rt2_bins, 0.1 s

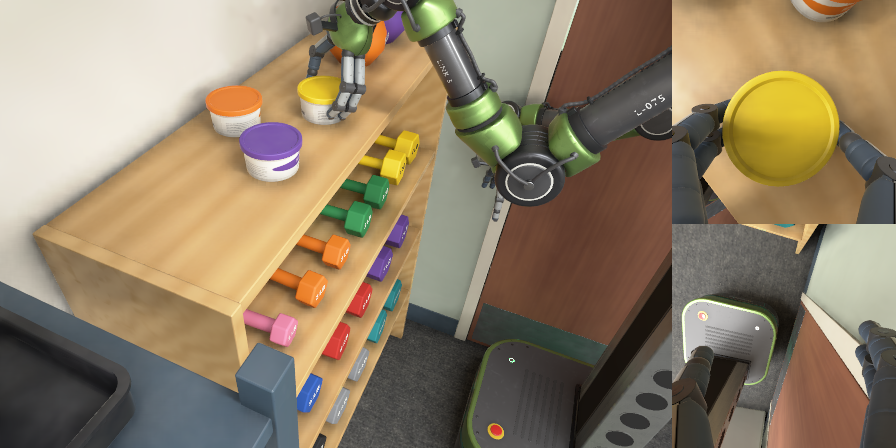R 361 -222 804, 2 1 -100, 33 -94 0, 126, tips 0 -75 146, 12 74 147, -12 74 147. L 651 284 1284, 28 21 -94, 81 -57 11, 79, tips 0 48 145, 12 -47 147, -12 -48 147. Camera 319 974 1672, 30 -69 -66, -91 -42 2

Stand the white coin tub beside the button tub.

0 128 128 128 128 128 128 0 128 128 128 128 128 128 128 128 128 128 129 134 128 128 128 130 128 128 128 128 128 128 128 128 128
